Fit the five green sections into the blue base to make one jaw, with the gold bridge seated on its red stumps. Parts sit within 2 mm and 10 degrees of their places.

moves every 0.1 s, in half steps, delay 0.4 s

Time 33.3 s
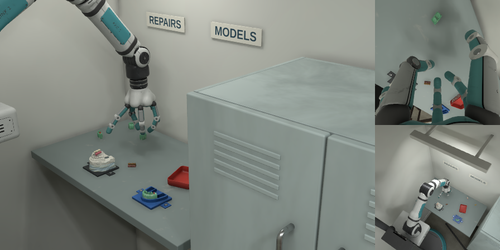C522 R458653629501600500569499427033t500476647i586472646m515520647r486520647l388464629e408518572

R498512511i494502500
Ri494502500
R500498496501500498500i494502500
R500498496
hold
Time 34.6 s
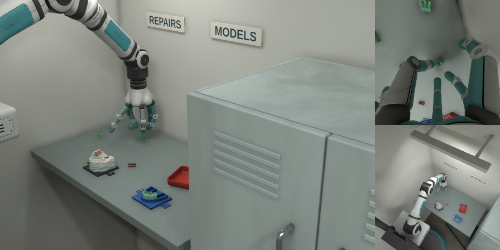C522 R455661650500600500578500438033t500476647i572477647m515520647r486520647l389464629e407535585

R504496500507500507500
R508500503510500511500
R507504504510498514500
R506514501508498510500
R503520499504500505500
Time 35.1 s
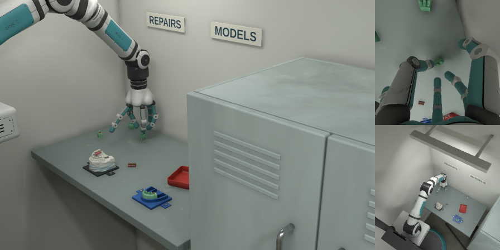C522 R455661649498600501578502438033t500476647i572477647m515520647r486520647l389464629e408535584

R499526497
R499528497
R501520498
R499510497
hold
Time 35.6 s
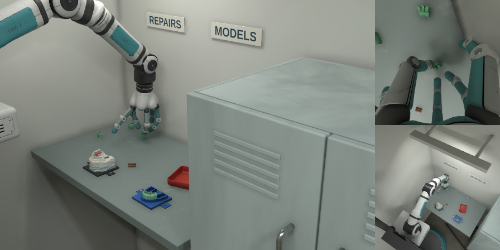C522 R456664651491599507578512439033t500476647i572477647m515520647r486520647l389464629e411539583

hold
hold
hold
hold
Rt500505501m498497500r502497500
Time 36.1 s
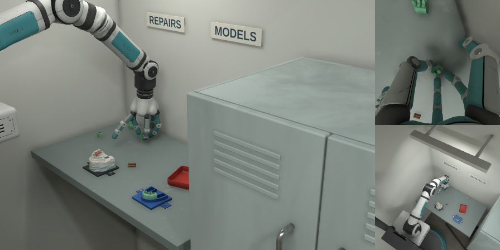C522 R456668651490599507578512439033t500476647i572477647m515520647r486520647l389464629e412542584

hold
Rt500505501m498497500r502497500
Rt500506500m498497500r502497500
Rt500507499m498497500r502497500
Rt500506499m498497500r502497500
Rm497497500r502497500
Rm497496499r503496499
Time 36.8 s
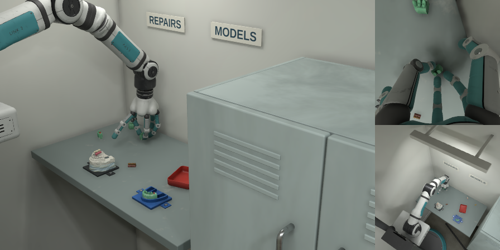C522 R456668651490599507578512439025t500481648i572477647m513517647r487517647l389464629e412542584

Rt500502499m497496498r503496499
Rm497495498r503496499
Rt500504498m497495498r503496499
Rt500505498r503496499
R501496498t500507497
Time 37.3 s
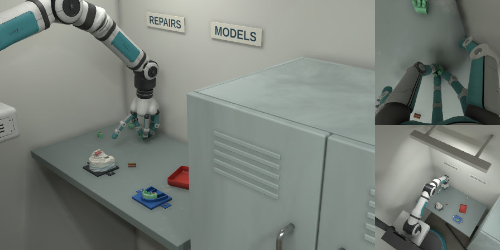C522 R456668651490599507578512439015t500487647i572477647m510514647r490514647l389464629e412542584

R501490498t500507496m498497499r503496498
R500478496500498500500t500508496
R502456482501488498500
R505436465502472497500
R508428434504444493500
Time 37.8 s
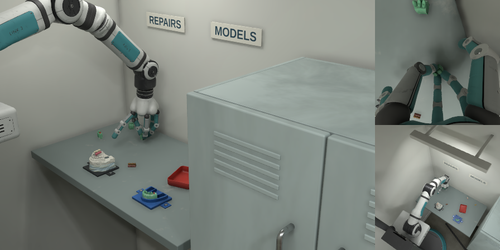C522 R456668651490599507578512439012t500487647i572477647m509512647r491513648l389464629e412542584

R512434409504420490500
R514456394502408489500
R514478391499406490500
R514492391498404492500
R515496392498402492500
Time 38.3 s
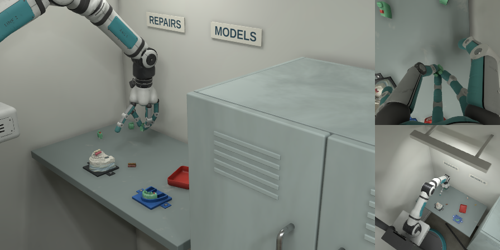C522 R458654641492599507594509466012t500488647i572477647m509513647r492513648l389464629e410529579

R515498392498402492500
R514498391497404493500
R514498391494404494500
R513500392494404494500
R513500392494404494500
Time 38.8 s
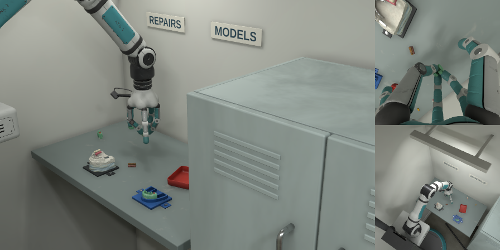C522 R462650612498600502586501552012t500488647i572477647m509513647r492513648l389464629e410514565

R514498391492402495500
R514498391490402496500
R514502394489404498500
R513514395489408498500
R512532401489412498500
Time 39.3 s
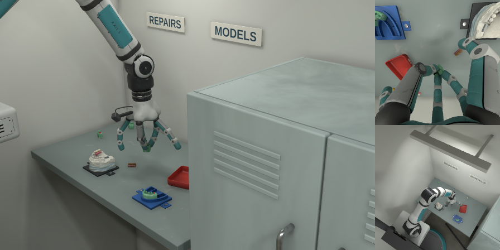C522 R466650580504600498503502600012t500488647i572477647m509513647r492513648l389464629e412505550

R509542421489426498500
R506534449494454499500
R501520475496478500500
hold
R498500499
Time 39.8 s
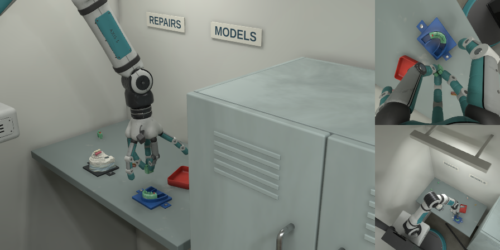C522 R470655555508600495433509574012t500488647i572477647m509513647r492513648l389464629e415504541

hold
hold
hold
hold
hold
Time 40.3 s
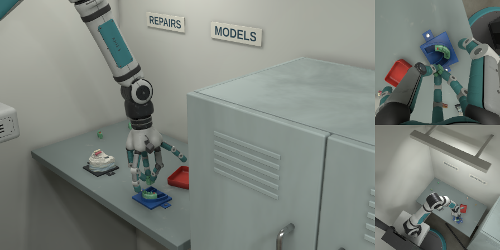C522 R470659550509599493423511563012t500488647i572477647m509513647r492513648l389464629e419507539

R497498501
hold
R497500501
hold
R498498499
hold
R499498497502500504500
R499498497505500508500
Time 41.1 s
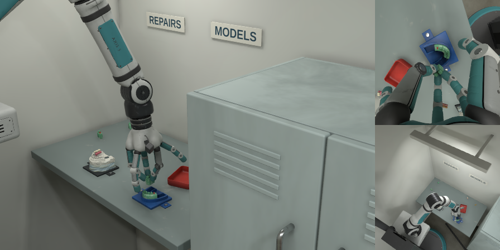C522 R470659550509599493423511563012t500488647i572477647m509513647r492513648l389464629e419507539

R501500498509502512500
R502502497509502515500
R501508498507502511500
R500512500
R497516498502500501500
R498518499
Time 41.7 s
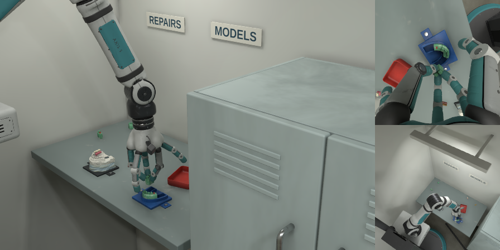C522 R470659550504600496423505563012t500488647i572477647m509513647r492513648l389464629e420508538

R498518499
R498518499
R498512499
R498506499
hold
